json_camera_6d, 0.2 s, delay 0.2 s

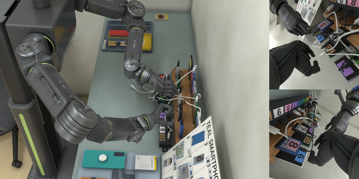R 158 108 1240, 97 19 17, 5 -79 61, 9, tips 14 24 90, 15 55 91, 5 36 63, -8 34 56, -18 33 50. L 171 -7 1298, 98 1 19, -13 -71 70, 6, tips 14 -26 90, 15 -53 92, 5 -37 62, -9 -34 55, -18 -32 50. Base. Camera 1109, 0 -71 -71
{"right": {"position": [0.158, 0.108, 1.240], "rotation": [-0.255, 0.583, 0.771, 0.050, -0.789, 0.613], "gripper": 0.009, "thumb": [0.014, 0.024, 0.090], "index": [0.015, 0.055, 0.091], "middle": [0.005, 0.036, 0.063], "ring": [-0.008, 0.034, 0.056], "little": [-0.018, 0.033, 0.050]}, "left": {"position": [0.171, -0.007, 1.298], "rotation": [-0.143, 0.709, 0.691, -0.127, -0.705, 0.697], "gripper": 0.006, "thumb": [0.014, -0.026, 0.090], "index": [0.015, -0.053, 0.092], "middle": [0.005, -0.037, 0.062], "ring": [-0.009, -0.034, 0.055], "little": [-0.018, -0.032, 0.050]}, "base": [0.000, 0.000, 0.000]}

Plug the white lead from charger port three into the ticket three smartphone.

{"right": {"position": [0.155, 0.097, 1.236], "rotation": [-0.257, 0.585, 0.769, 0.055, -0.786, 0.616], "gripper": 0.008, "thumb": [0.014, 0.024, 0.091], "index": [0.014, 0.054, 0.091], "middle": [0.005, 0.037, 0.062], "ring": [-0.008, 0.034, 0.055], "little": [-0.018, 0.033, 0.049]}, "left": {"position": [0.165, -0.012, 1.304], "rotation": [-0.200, 0.686, 0.700, -0.099, -0.725, 0.682], "gripper": 0.006, "thumb": [0.014, -0.026, 0.090], "index": [0.015, -0.053, 0.091], "middle": [0.005, -0.037, 0.062], "ring": [-0.009, -0.034, 0.055], "little": [-0.018, -0.033, 0.049]}, "base": [0.000, 0.000, 0.000]}
